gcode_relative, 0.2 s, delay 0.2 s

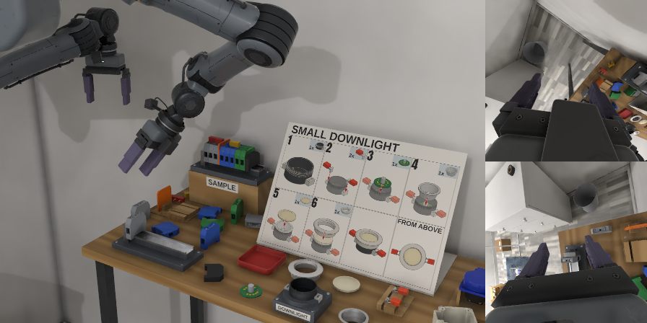R 220 -219 172, -18 59 -78, 86 -29 -42, 70. L 460 -55 268, 0 0 -100, 0 -100 0, 94. Base. Camera -1054 -744 707, 91 19 -36, 20 -98 0

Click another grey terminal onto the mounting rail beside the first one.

T1 G91 G1 X17.9 Y2.8 Z-33.1 A-12.3 B-5.1 C1.8 S70.2
